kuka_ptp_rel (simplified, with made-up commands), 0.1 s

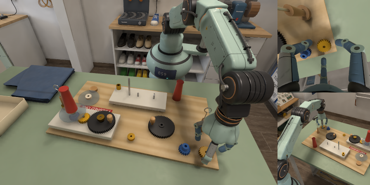R joints -20 52 48 -4 70 -24, 610 227 866, 0 0 -100, 70 71 0, 70, tips 0 -43 146, 38 21 147, -37 21 147. Torso joints 212. Base. Camera 924 84 1318, -73 -22 -65, -30 95 1

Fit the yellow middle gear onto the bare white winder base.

PTP_REL {A1 0.04, A2 0.29, A3 0.36, A4 -0.01, A5 -0.66, A6 0.01}
GRIP(61.3)
